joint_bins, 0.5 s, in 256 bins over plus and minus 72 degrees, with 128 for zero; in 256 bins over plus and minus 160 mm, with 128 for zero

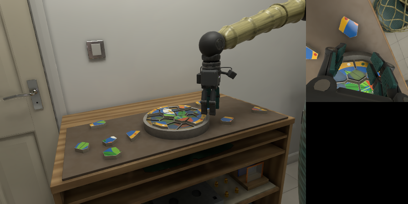R joints 112 48 67 131 97 75 52, 544 -132 80, 0 0 -100, -47 88 0, 61. Torso joints 633. Base. Camera 74 440 343, 79 -53 -30, -57 -82 -7

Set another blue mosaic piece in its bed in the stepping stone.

126 142 124 136 120 129 108 140 129 128 128 128
